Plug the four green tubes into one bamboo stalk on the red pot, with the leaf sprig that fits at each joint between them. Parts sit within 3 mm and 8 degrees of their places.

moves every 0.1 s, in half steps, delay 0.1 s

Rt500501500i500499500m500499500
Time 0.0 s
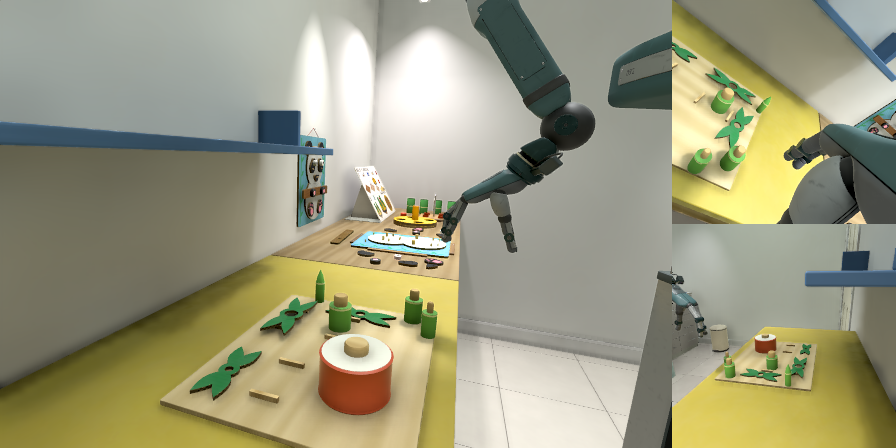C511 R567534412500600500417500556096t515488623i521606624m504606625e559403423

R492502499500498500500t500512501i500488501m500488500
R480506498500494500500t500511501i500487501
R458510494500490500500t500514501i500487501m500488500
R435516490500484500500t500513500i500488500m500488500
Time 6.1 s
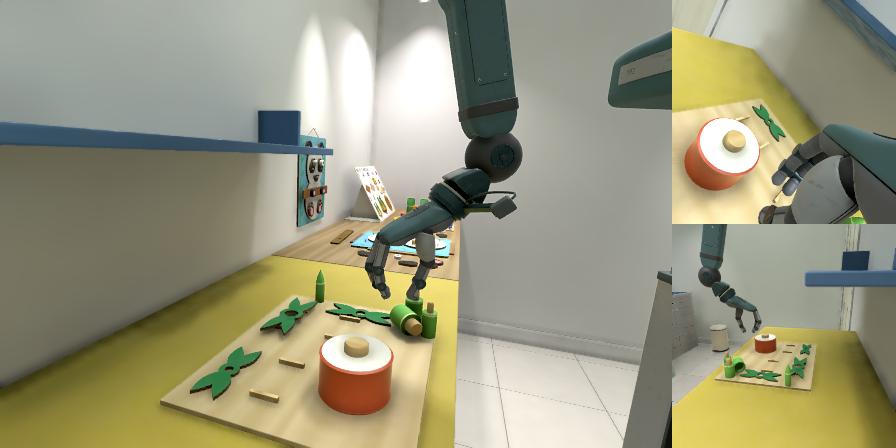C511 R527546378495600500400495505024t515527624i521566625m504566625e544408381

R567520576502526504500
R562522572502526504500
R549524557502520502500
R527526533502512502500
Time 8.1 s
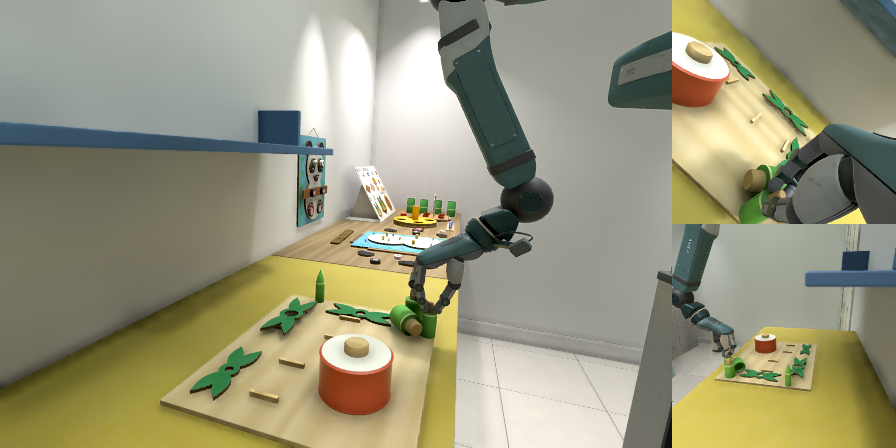C511 R544561399492600503405491529006t515536625i521557626m504556626e545429403

Rt501511496i499493497m501498498
Rt501515495i499491497m501497498
R498498500
R498484500i499491497m500495498
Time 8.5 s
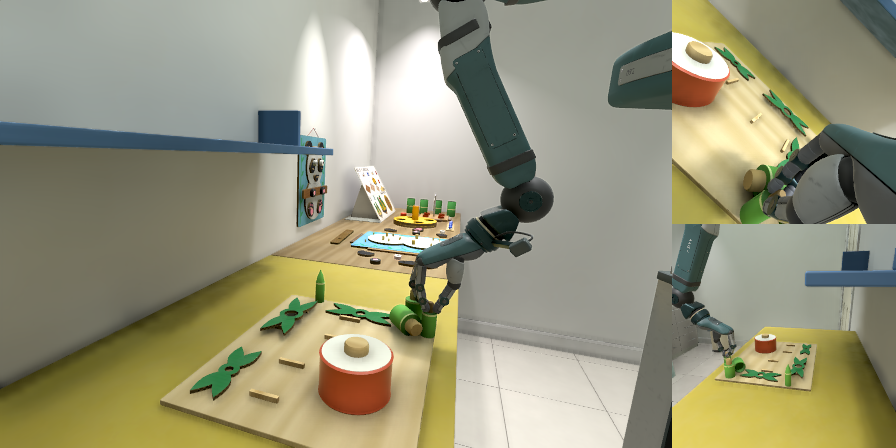C511 R544561399492600503405491529003t516537624i521555626m504555625e545429403

R498466498t501513495
R493444485500494500500t501514495i499490496
R481434470500488500500
R463464442500480500500t501514495m500494497
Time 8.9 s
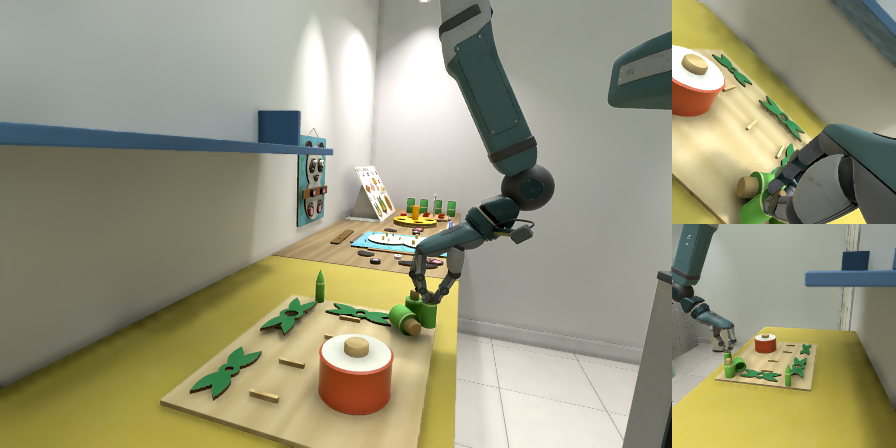C511 R544554398492600502404491528003t515538624i521555626m504555625e545422401

R449508423500472500500t501515495
R449542423500474500500
R459554438500480500500t502517493i499489495m501494497
R479548464t502517493i499488495
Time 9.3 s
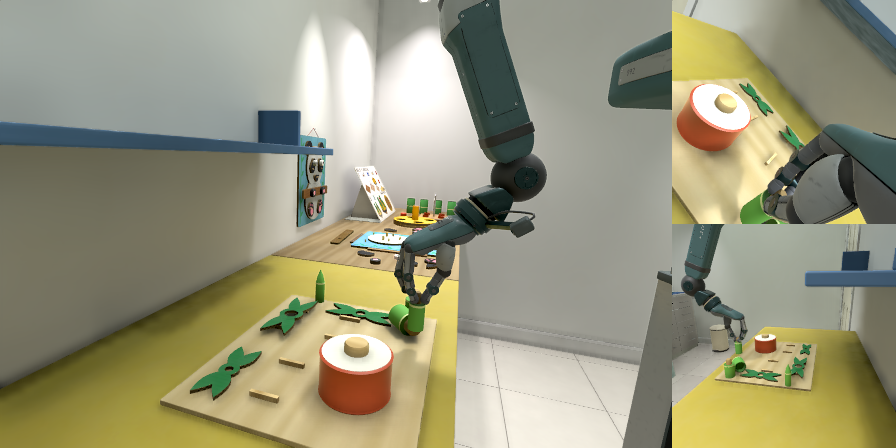C511 R535553384491600501401491511002t515538624i521555625m503555625e542418387

R493532485498496500500
R500516496
R500506498
R502502500500500500500
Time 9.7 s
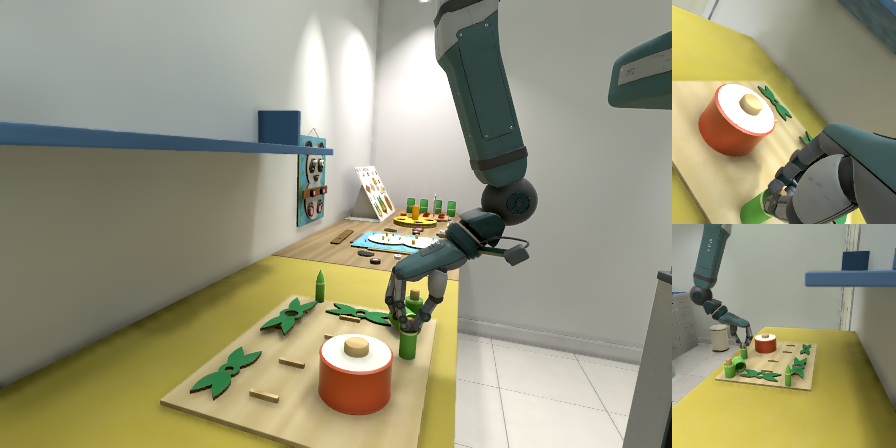C511 R532560380492600500401492506001t516538624i520555625m504555625e542425383

hold
hold
hold
Rt500509498i500494498m501497499
Rt499500500i500499500m500499500
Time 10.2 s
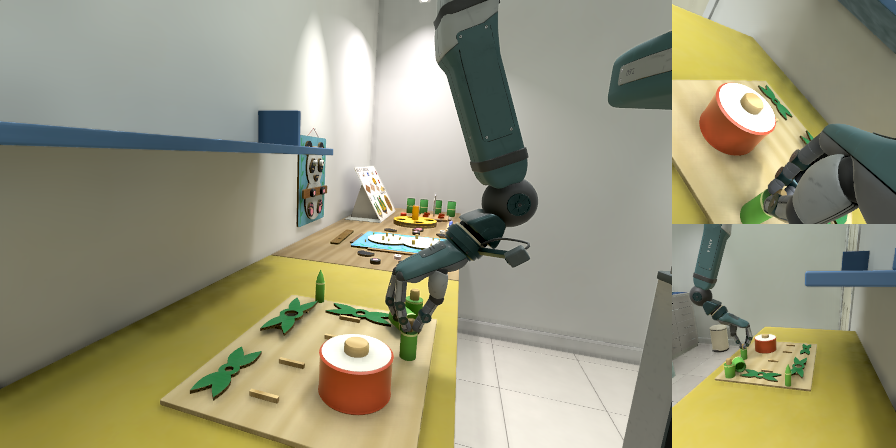C511 R532561380492600500401492506001t516538624i520555625m504555625e542425383

Rt500498500i500502500m500502500
Rt500496500i499504500m500504500
R498500500t500492499i500510499m500510499
Rt500491499i500511499m500511499
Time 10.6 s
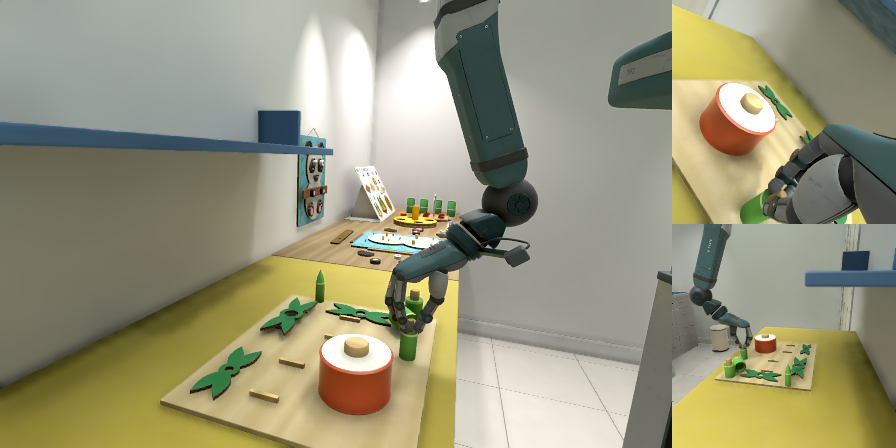C511 R532561380492600500401492506007t515535624i521557626m504557625e542425383

Rt500495500i501507500m500507500
Ri500502501m500502501
hold
hold
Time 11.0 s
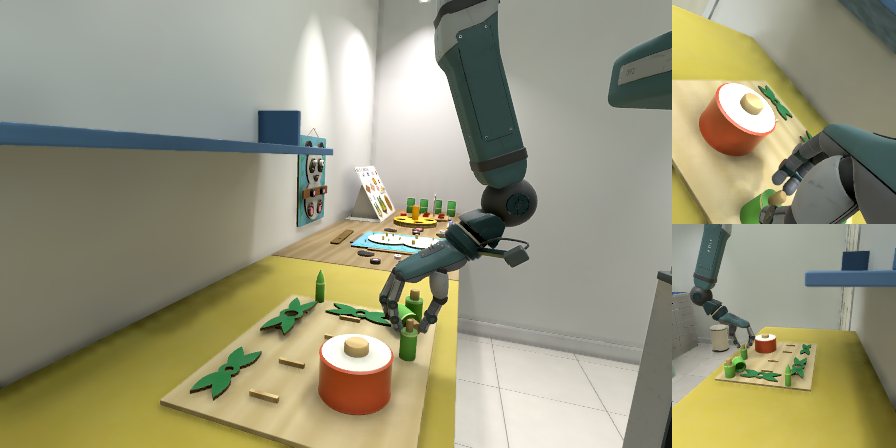C511 R532561380492600500401492506023t515528624i521566626m504566625e542425383

Ri500499500
hold
R502492500t500489500i500511500m500511500
R502476500t500482500i500518500m500517500
R502468504504496500500t500484500
R501472514510492501500
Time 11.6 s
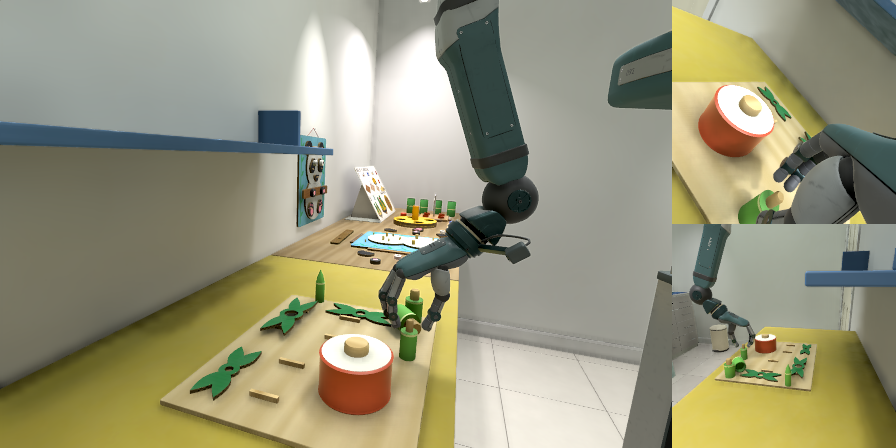C511 R532557380491600501401491506047t515516624i521578626m504578626e542421383

R502484522514490501500
R504494526518488500500
R505502529520486500500
R503506528520486500500
